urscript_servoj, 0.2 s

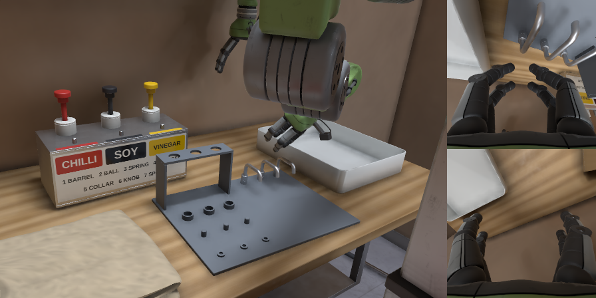R joints 3 73 12 4 146 108 75, 718 -233 257, 0 0 -100, 39 92 0, 126, tips 18 -74 147, 18 74 147, -18 74 147, -18 -74 147. L joints -59 3 53 33 -7 -94 17, 471 -180 113, 58 13 -81, -25 97 -3, 23, tips 18 20 147, 18 -19 146, -18 -19 147, -18 20 147. Torso joints 820. Base. Camera -247 537 501, 74 -55 -39, -57 -82 6
servoj([0.0557, 1.2658, 0.2040, 0.0776, 2.5455, 1.8763, 1.3128]) # right
rq_move(0) # right
set_thumb([0.018, -0.074, 0.147]) # right
set_index([0.018, 0.074, 0.147]) # right
set_middle([-0.018, 0.074, 0.147]) # right
set_ring([-0.018, -0.074, 0.147]) # right
servoj([-1.0353, 0.0607, 0.9255, 0.5777, -0.1183, -1.6473, 0.2883]) # left
rq_move(208) # left
set_thumb([0.018, 0.020, 0.147]) # left
set_index([0.018, -0.019, 0.146]) # left
set_middle([-0.018, -0.019, 0.147]) # left
set_ring([-0.018, 0.020, 0.147]) # left
set_torso([0.820])
set_base([0.000, 0.000, 0.0000])

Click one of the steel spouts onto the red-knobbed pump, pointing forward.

servoj([0.0564, 1.2667, 0.2023, 0.0783, 2.5458, 1.8764, 1.3121]) # right
servoj([-1.0337, 0.0667, 0.9136, 0.5731, -0.1233, -1.6344, 0.2866]) # left
set_index([0.018, -0.020, 0.147]) # left
set_middle([-0.018, -0.019, 0.146]) # left
set_base([0.000, 0.000, 0.0002])
